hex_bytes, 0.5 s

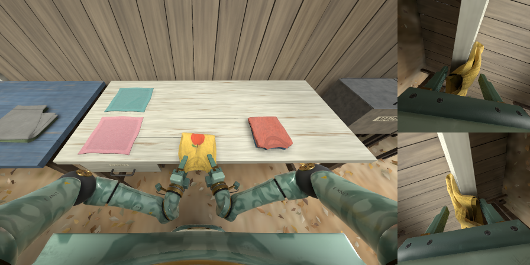R 50 594 280, -26 18 95, -2 98 -19, 72. L -61 595 274, 26 16 95, -2 -98 17, 72. Base. Head 0 52. Camera 1379, 0 79 61, 100 0 0

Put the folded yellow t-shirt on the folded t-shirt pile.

7E879478A7ED7FF8037857DC87E79280F8007FC78A800800800800800
